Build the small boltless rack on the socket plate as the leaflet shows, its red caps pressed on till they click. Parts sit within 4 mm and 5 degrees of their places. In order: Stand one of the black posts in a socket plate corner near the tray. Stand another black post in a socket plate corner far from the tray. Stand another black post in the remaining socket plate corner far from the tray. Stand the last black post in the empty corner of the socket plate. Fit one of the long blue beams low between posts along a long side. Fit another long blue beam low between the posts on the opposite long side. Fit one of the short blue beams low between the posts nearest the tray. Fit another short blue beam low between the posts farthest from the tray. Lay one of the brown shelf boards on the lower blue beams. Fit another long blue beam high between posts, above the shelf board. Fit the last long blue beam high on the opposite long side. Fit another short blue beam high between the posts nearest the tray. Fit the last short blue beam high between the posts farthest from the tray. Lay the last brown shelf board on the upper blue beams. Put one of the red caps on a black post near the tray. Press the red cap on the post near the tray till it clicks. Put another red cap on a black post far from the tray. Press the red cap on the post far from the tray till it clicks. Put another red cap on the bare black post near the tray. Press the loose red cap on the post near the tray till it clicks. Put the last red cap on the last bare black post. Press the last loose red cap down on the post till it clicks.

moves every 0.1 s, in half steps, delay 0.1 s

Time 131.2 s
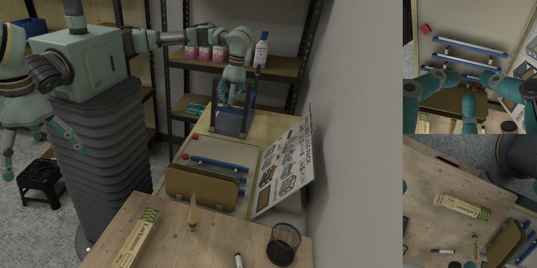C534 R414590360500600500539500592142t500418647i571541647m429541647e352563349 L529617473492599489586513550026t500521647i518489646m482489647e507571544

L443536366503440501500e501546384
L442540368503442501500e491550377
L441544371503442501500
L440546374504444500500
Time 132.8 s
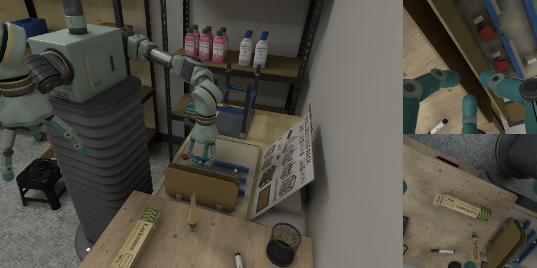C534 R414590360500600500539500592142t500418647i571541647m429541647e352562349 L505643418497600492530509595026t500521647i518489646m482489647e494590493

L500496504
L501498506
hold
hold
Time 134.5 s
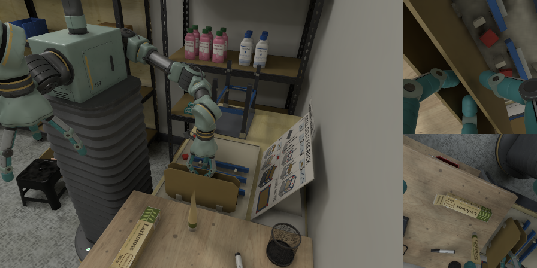C534 R414590360500600500539500592142t500418647i571541647m429541647e352562349 L505656417497600492530509595025t500520647i518490646m482490647e492598492

Lt500495500i496502500m504503500
Lt500495500i496502500m505503500
Lt500495500i496503500m505503500
Lt500495500i496503500m505503500
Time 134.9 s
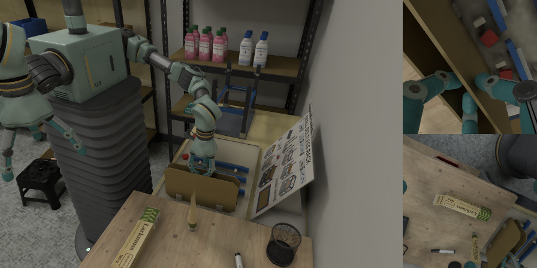C534 R414590360500600500539500592142t500418647i571541647m429541647e352562349 L505656417497600492530509595013t500514647i513492647m488493647e492598492

Lt500496500i496503500
Lt500496498i495503497m506503497
Lt500489493i486508491m515509490
Lt500482489i479512484m522513483
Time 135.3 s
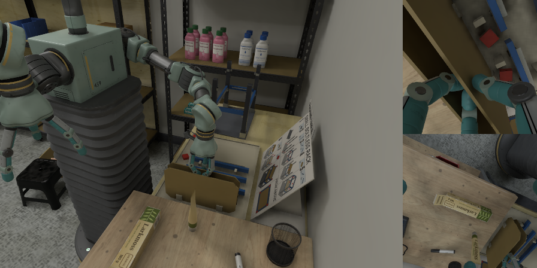C534 R414590360500600500539500592142t500418647i571541647m429541647e352562349 L505656417497600492530509595003t500511646i508495645m494495645e492598492

Lt500482489i483511487m517512486
L497496503t500481488i481512485m517513485
hold
hold
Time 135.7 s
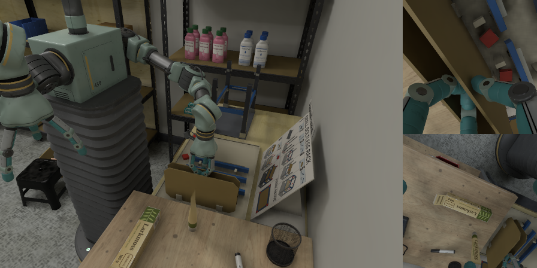C534 R414590360500600500539500592142t500418647i571541647m429541647e352562349 L505657417497600492530509595000t500510645i506495644m495495644e492598492

Lm517514486
hold
L499492503
L499468503
L498440505
L497408512
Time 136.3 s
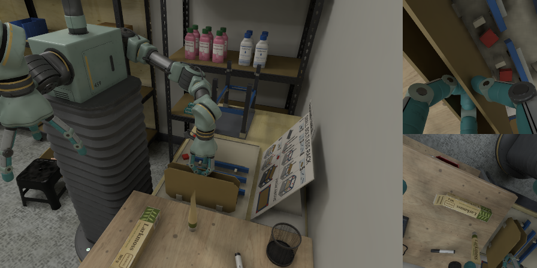C534 R414590360500600500539500592142t500418647i571541647m429541647e352562349 L505656417497600492530508595000t500510645i506495644m495495644e492598492

L497390523502504499500
L499386553515528500500t500482489m520513484
L500392583529556500500
L502406608539582500500
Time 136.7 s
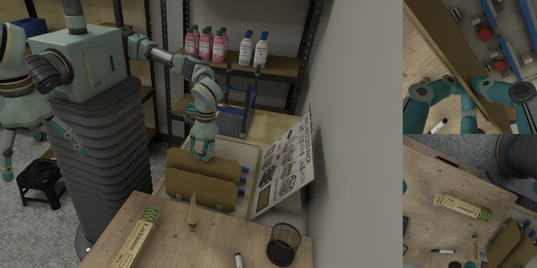C534 R414590360500600500539500592142t500418647i571541647m429541647e352562349 L505636423497600497538504592000t500510645i506495643m495496644e497581496

L503416621542594501500
L506428631539598498500e516402550
L509436638531598497500
L512444646522594495500
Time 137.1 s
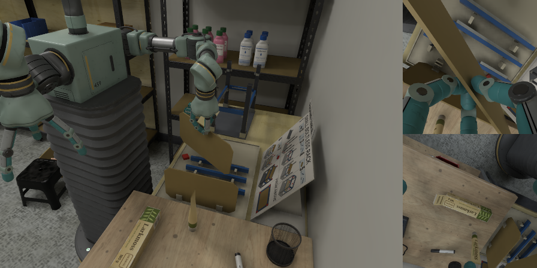C534 R414590360500600500539500592142t500418647i571541647m429541647e352563349 L506622444504598520581485556000t500510645i506495643m495496644e501563506

L516448650512588493500
L522454652501580488500
L523460652492572486500
L527464650484562483500
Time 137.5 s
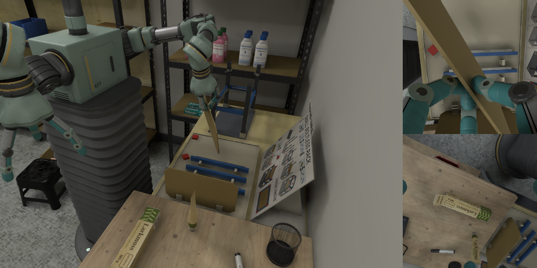C534 R414590360500600500539500592142t500418647i571541647m429541647e352563349 L510613470521596520597477506000t500510645i506495643m495496644e504552534

L530466651479554483500
L534470651479546481500
L538474650479540481500
L541480648482530484500
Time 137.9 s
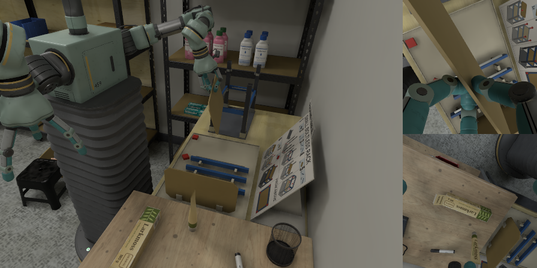C534 R414590360500600500539500592142t500418647i571541647m429541647e352563349 L516608496535594498591465478000t500510645i506495643m495496644e497554573

L545484646486520489500
L551488646
L556492641
L562496639
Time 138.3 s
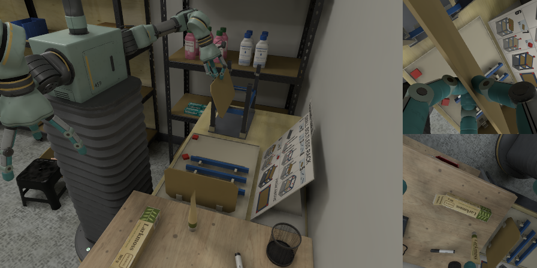C534 R414590361500600500539500592142t500418647i571541647m429541647e352563349 L525605522540591486586458470000t500510645i506495643m495495644e481563600

L564502636
L569510636
L570518633
L569530627
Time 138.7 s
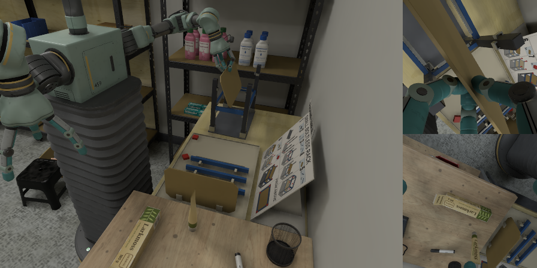C534 R414590360500600500539500592142t500418647i571541647m429541647e352563349 L537607546540591486586458470000t500510645i506495643m495495644e470569610

L564538616
L551542591
L536538567
L518524536
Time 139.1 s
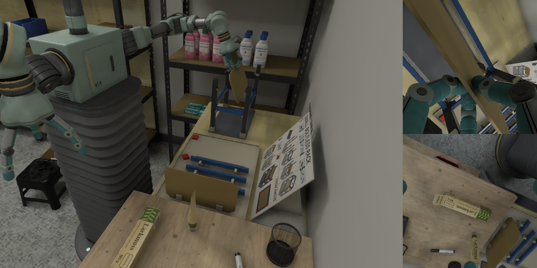C534 R414590361500600500539500592142t500418647i571541647m429541647e352563349 L548614566540591486586458470000t500510645i506495643m495495644e467572613

L505510515
hold
hold
hold
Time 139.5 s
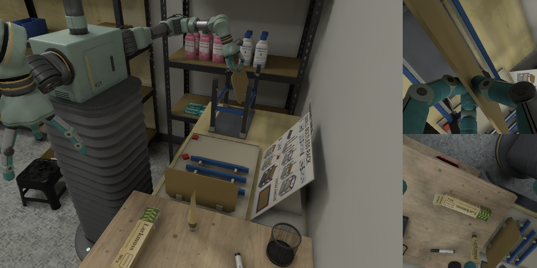C534 R414590361500600500539500592142t500418647i571541647m429541647e352563349 L550617569540591487586458470000t500510645i506495643m495495644e466572613

hold
L497496497
hold
hold
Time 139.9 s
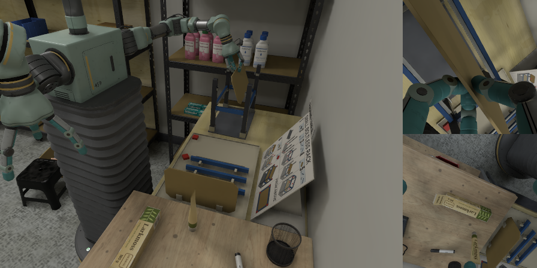C534 R414590361500600500539500592142t500418647i571541647m429541647e352563349 L550617569540591487586458470000t500510645i506495643m495495644e466572613

hold
L513506494498500496500
L526516489495500493500
L528524490494500492500
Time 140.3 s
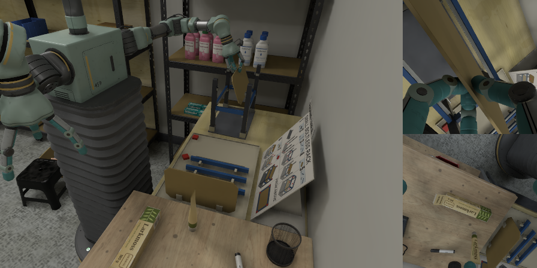C534 R414590361500600500539500592142t500418647i571541647m429541647e352563349 L552618568541590486585456471000t500510645i506495643m495495644e467573613

L516526493496500491500
L500526500498500490500
L487524506496500486500
L474522510492500477500
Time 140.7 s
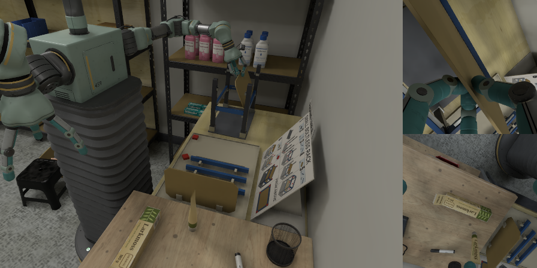C534 R414590360500600500539500592142t500418647i571541647m429541647e352563349 L554623567546587484582451472000t500510645i506495643m495495644e466574614

L464522514490500472500
L457526512
L457528512498502496500
L463532510
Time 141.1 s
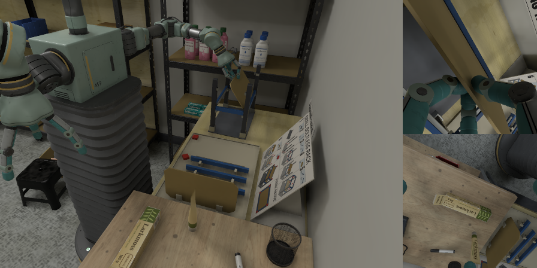C534 R413590361500600500539500592142t500418647i571541647m429541647e352563349 L548628569556580480576440474000t500510645i506495643m495496644e456576620

L467538510t500486492i486509489m515510488
L475536509t500495498i495504497m505504497
L482530508t500501500i501500500m499500500
L486526504t500503500i502500500m498500500
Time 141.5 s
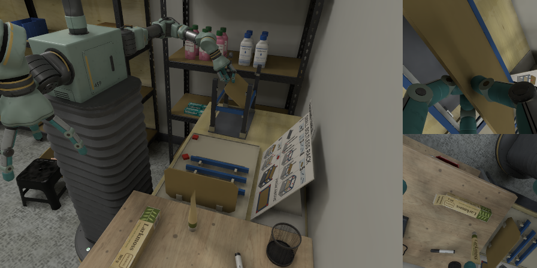C534 R414590360500600500539500592142t500418647i571541647m429541647e352563349 L543634571555581480577442473003t500510645i507493644m494494645e452577621

L486528504t500504500i503500499m498500499
L485532505t500504500i503500499m497500499
L481532506t500509501i510497501m489496501
L481532506t500510501i512496503m486495502
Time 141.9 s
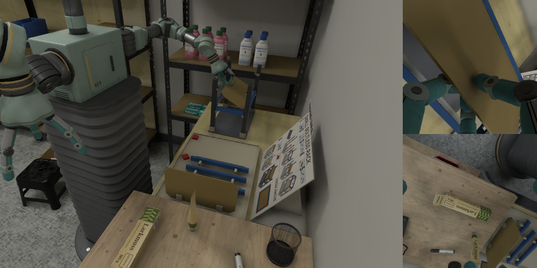C534 R414590360500600500539500592142t500418647i571541647m429541647e352563349 L541640572555581480577442473012t500516646i511492644m490492644e451577622

L479534507t500506501i513495503m486495502
L479534507i510496502m494498501
L479530507m500500501
L481524506i503499501
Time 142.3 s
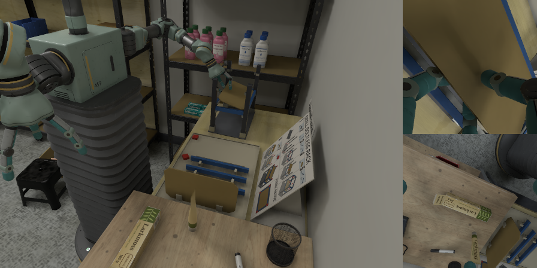C534 R414590361500600500539500592142t500418647i571541647m429541647e352563349 L537647573555581480577442473033t500522647i524487647m479488647e449578622

Re502498499 L481516506i497501500m503502500e491508504
L481508506i495502500
L481500506
L481498506
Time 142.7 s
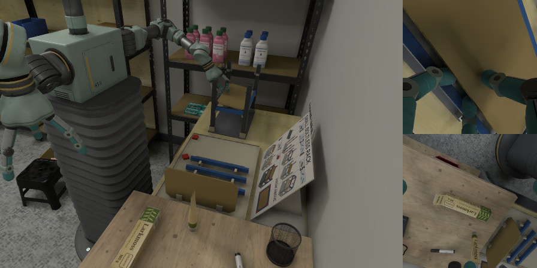C534 R414590360500600500539500592142t500418647i571541647m429541647e352563349 L535649574555581480577442473030t500522647i521488647m481488647e447579623

L481498506i498501500
L481494506
L481488506
L477470508m499500500
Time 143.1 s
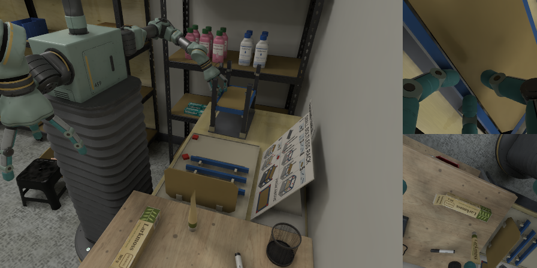C534 R414590360500600500539500592142t500418647i571541647m429541647e352563349 L531649575555581480577442473028t500522647i519489647m482489647e444578624

L477456508
L483460505
L490478502
hold
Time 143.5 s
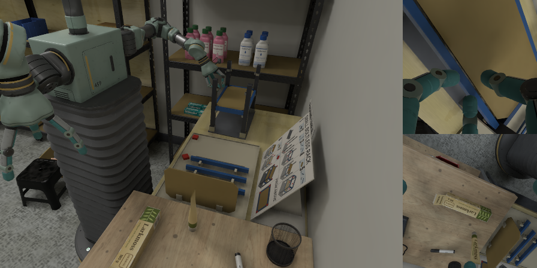C534 R414590361500600500539500592142t500418647i571541647m429541647e352563349 L528643576555581480577442473028t500522647i519489647m481489647e439578626

hold
hold
hold
hold
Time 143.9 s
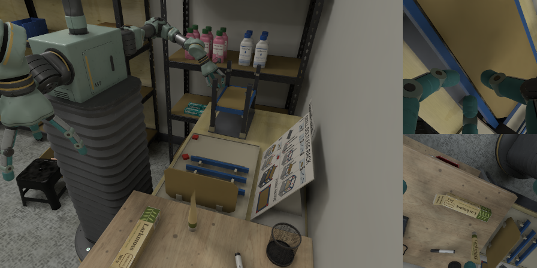C534 R414590360500600500539500592142t500418647i571541647m429541647e352562349 L529643576555581480577442473028t500522647i519489647m481489647e439578626

L487470501498504501500t500506500i506497500m495497500
L478440499493510503500
L468402488485520506500m495497500e465498509
L465380470478532510500e476502506
L469372444471544508500e500504500
